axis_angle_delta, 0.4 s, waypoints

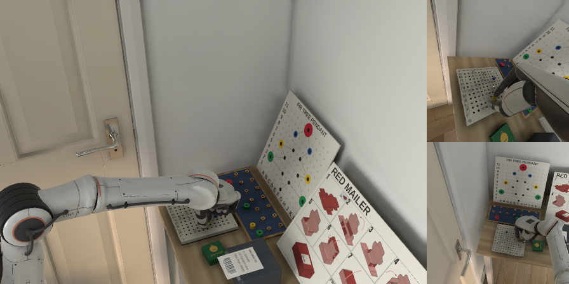R 599 -107 44, -2 12 -99, 98 20 0, 2, tips 22 49 177, 22 82 179, 9 62 97, -14 59 86, -30 57 78. Base. Camera -246 -789 1169, 63 48 -61, 60 -80 -2

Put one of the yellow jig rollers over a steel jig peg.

position: 0.0 0.1 -0.5; gripper: 0.0; thumb: 0.0 0.5 -0.1; index: 0.0 -0.4 -0.1; middle: 0.0 0.0 0.0; ring: 0.0 0.0 0.1; little: 0.0 0.0 0.1
base: 0.0 0.0 0.0
